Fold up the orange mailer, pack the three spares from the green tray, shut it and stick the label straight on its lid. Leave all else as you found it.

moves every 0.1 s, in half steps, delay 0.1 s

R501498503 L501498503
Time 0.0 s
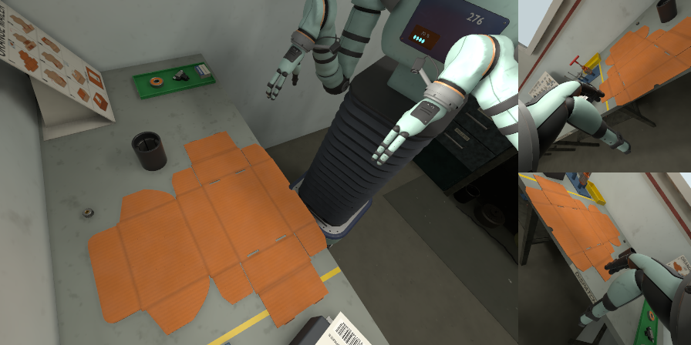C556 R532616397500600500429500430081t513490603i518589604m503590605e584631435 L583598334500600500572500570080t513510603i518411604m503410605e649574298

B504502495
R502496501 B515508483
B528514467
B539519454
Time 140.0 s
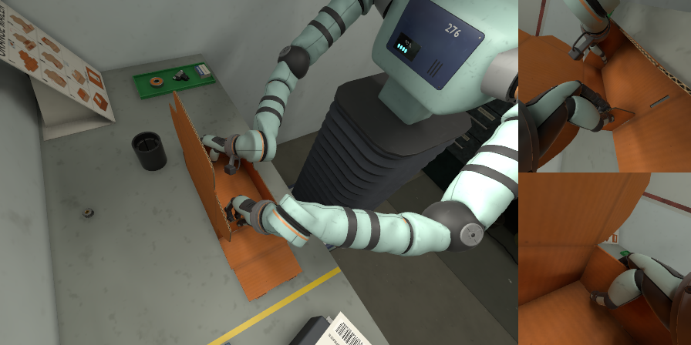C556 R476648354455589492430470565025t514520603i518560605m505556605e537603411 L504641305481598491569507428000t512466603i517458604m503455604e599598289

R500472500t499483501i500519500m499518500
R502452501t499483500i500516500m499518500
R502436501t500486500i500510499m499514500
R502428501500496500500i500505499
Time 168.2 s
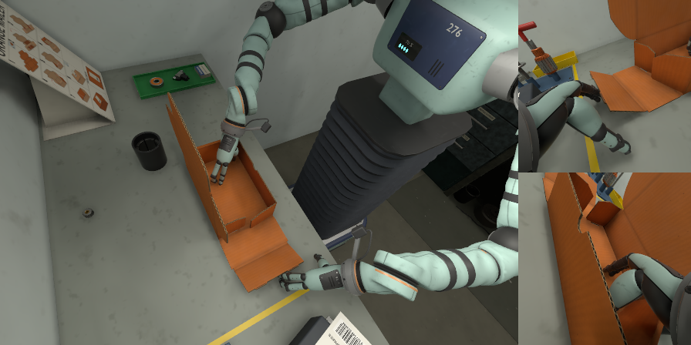C556 R495652347499600498458498409079t511492604i517582606m502584604e519590439 L541648281476586544588500547080t513511603i517411604m503410605e644611285

L479510535
L481510535
L483504532
L488494521
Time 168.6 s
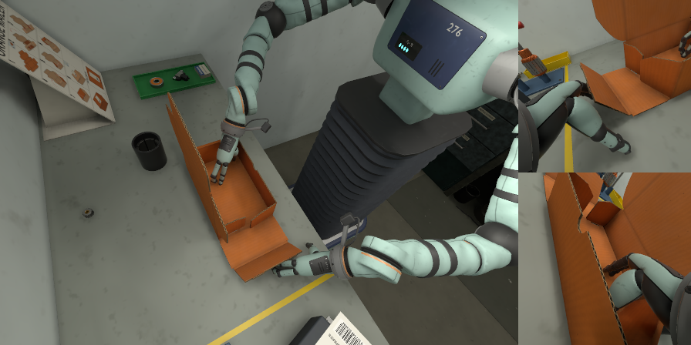C556 R495652347499600498458498409079t511492604i517582606m502584604e519590439 L537649288476586545588500547080t513511603i518411604m503410605e641615288

L492486512i501501500
L491478509
L491474509i501502500
L491468514i501503501
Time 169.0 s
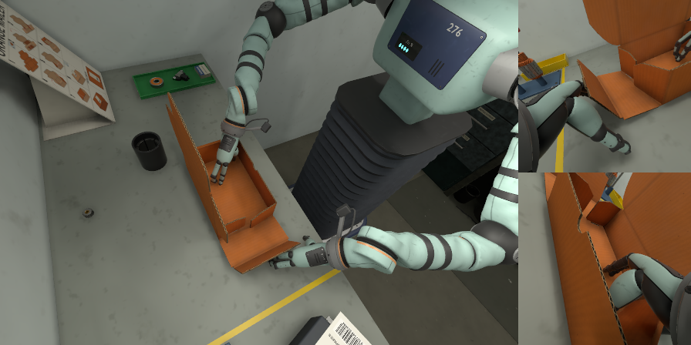C556 R495652347499600498458498409079t511492604i517582606m502584604e519590439 L535647292476586544588500547080t513511603i517412604m503410605e639615289

L489466519i501504501
L485466522i502505502
L484466525i502507502
L485470528i502507502
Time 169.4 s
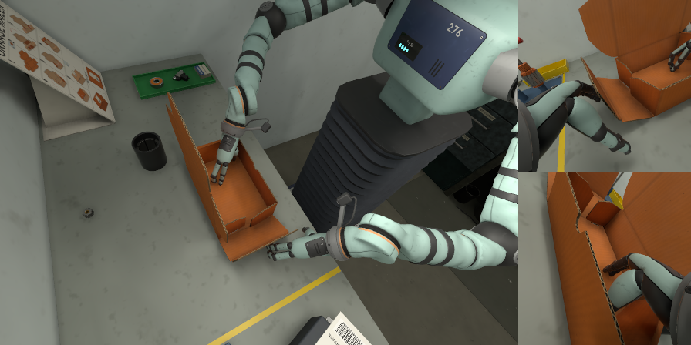C556 R495652347499600498458498409079t511492604i517582606m502584604e519590439 L533640295476586544588500548080t513511603i516413604m503410605e637614288

L486478525i502508502
L499496502i502507502
L514516475i502506501
L520534461
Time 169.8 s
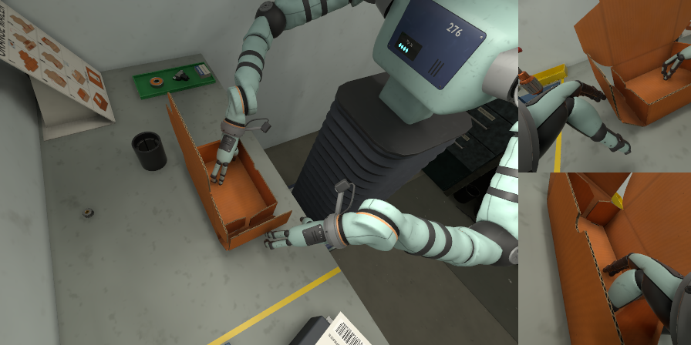C556 R495652347499600498458498409079t511492604i517582606m502584604e519590439 L531636299476587544588500547080t513511603i518419606m503410605e635613287

L519546458502500501500
L514552469507500503500
L509548480511500505500i499491499
L504530491507500503500i499489498
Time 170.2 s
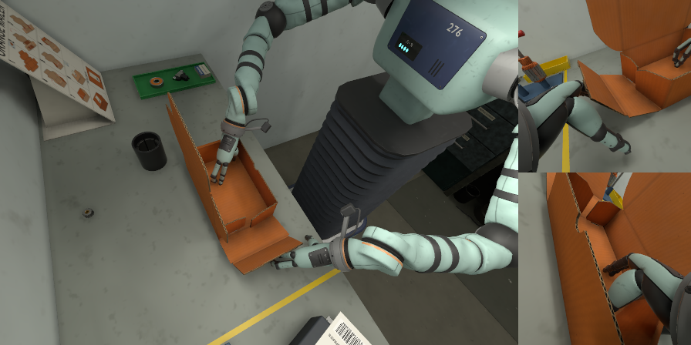C556 R495652347499600498458498409079t511492604i517582606m502584604e519590439 L535644291476586546588500547080t513511603i519423607m503410605e640614287

Li499491498
Li499496499
L497498501500500500500i500497499
hold
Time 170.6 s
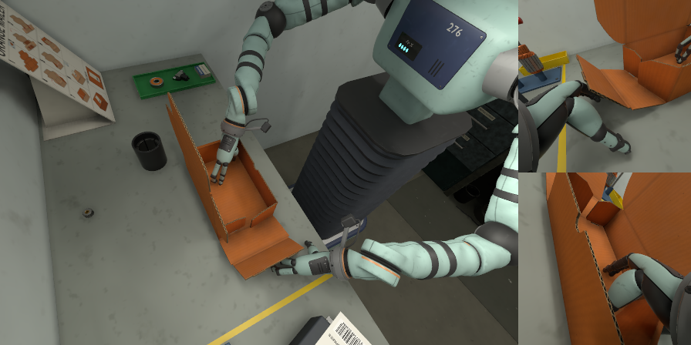C556 R495652347499600498458498409079t511492604i517582606m502584604e519590439 L537649290474583550588500547080t513511603i518413605m503410605e641615288

hold
L493498519508496502500
L488498536515490500500
L483492541514484498500e493524530
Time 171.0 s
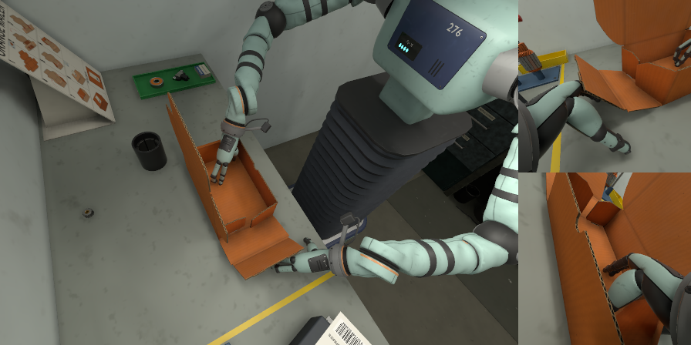C556 R495652347499600498458498409079t511492604i517582606m502584604e519590439 L536649292472580553587498549080t513511603i518411604m503410605e641615289

L479484541510478498500
L477476540504476495500
L477470540497478492500
L476470542490476489500
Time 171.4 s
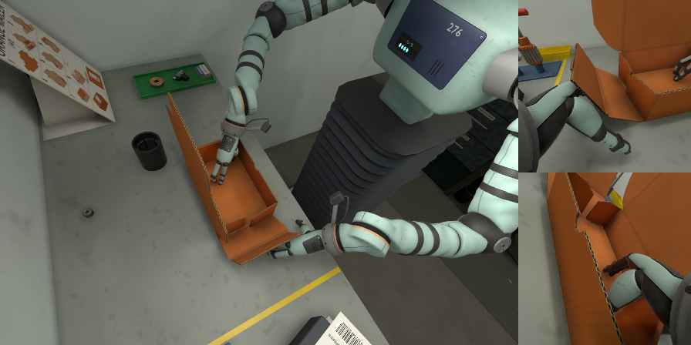C556 R495652347499600498458498409079t511492604i517582606m502584604e519590439 L532645301466578552578493562080t513511603i517411604m503410605e639621296

L473474543484474486500
L471480544481476484500
L471484544479480484500
L474490532484490486500
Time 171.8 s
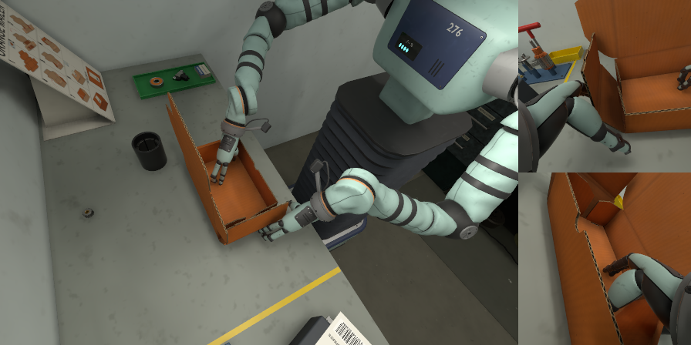C556 R495652347499600498458498409079t511492604i517582606m502584604e519590439 L527641308465585538565493575080t513511603i517410604m503410605e629625305

L477496520489498490500
L475498506493504492500
L473498496494506493500
L478496496497506496500
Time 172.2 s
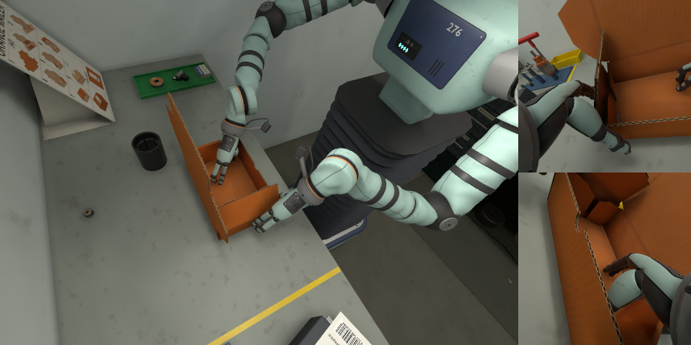C556 R495652347499600498458498409079t511492604i517582606m502584604e519590439 L521640312471591529562495578080t513511603i517411604m503410605e619624309

L483496499499506497500
L487496499499506497500i501500500
L487496499502510496500i502500500
L493492490507526490500t501499501
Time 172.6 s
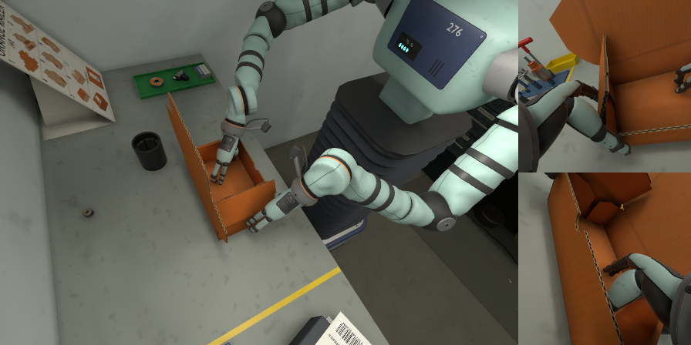C556 R495652347499600498458498409079t511492604i517582606m502585604e519590439 L519639312474592529566495575080t512512603i517411604m503410605e616622308

L500484482510540483500t501498501
L498478481512542475500
L492474483512536466500t500499500
L487472490506522459500
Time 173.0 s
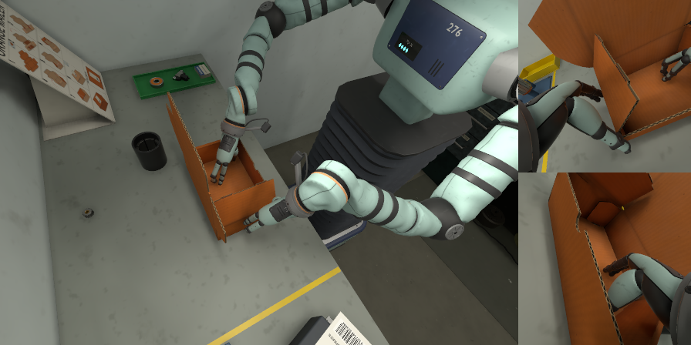C556 R494652347499600498458498409079t511492604i517582606m502585604e519590439 L519636309498592540581478554080t513510603i518411604m503410605e611616301

L480472495501510454500t500501500
L476476500500496453500
L474480503493484459500
L476490509487472472500
